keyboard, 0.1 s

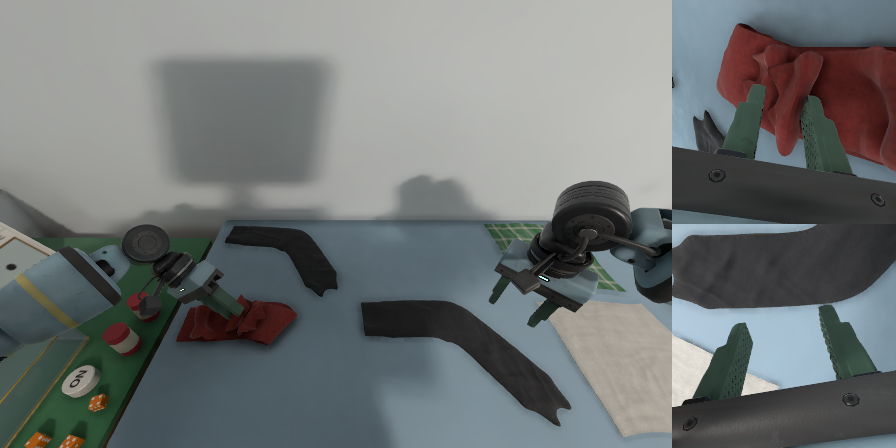R 318 406 252, 0 100 0, -72 0 70, 54. L -222 490 296, 62 77 -17, -75 64 19, 30. Base. Head 0 40. Camera 1337, 0 64 77, 100 0 0

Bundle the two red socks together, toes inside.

L> a7 r3 q1 j3 z4
